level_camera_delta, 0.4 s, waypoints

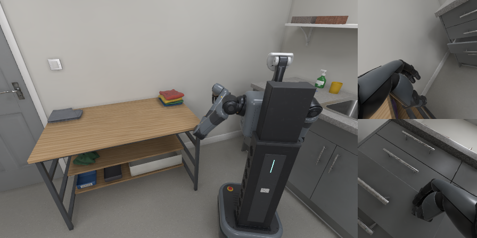R 841 971 1432, 64 62 45, 52 -78 34, 6, tips 16 36 123, 24 58 125, 6 58 124, -14 59 121. L 315 641 1416, 2 99 10, -13 10 -99, 46, tips 17 -15 124, 26 -78 125, 6 -78 124, -15 -78 121. Base. Camera 1515, -1 48 88, 100 1 0

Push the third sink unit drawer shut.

R506500502500500500500t500500500i500500500m500500500r500502500 L500500500500500500501t500500500i500499499m500500500r500500500
